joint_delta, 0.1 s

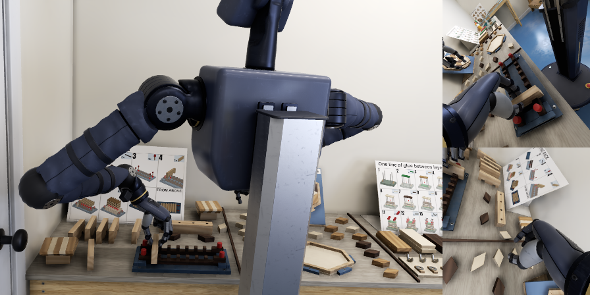R joints 79 66 -119 127 29 -33 49, 389 -186 992, 0 0 -100, 73 68 0, 15, tips 15 26 124, 15 68 126, 6 43 74, -10 40 66, -21 39 59. L joints 9 52 -45 117 77 -68 -69, 283 165 927, -1 1 -100, 31 95 0, 12, tips 15 -32 124, 23 -59 125, 7 -59 125, -10 -43 56, -22 -42 51. Torso joints 878. Base. Camera -812 469 1491, 89 -40 -22, -39 -92 9

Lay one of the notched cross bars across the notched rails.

R500500500500500500500499t500500500i500500500m500500500r500500500l500500500 L496498498494497505494488t501485496i499508497m499508497r500500500l501501501 B500500500
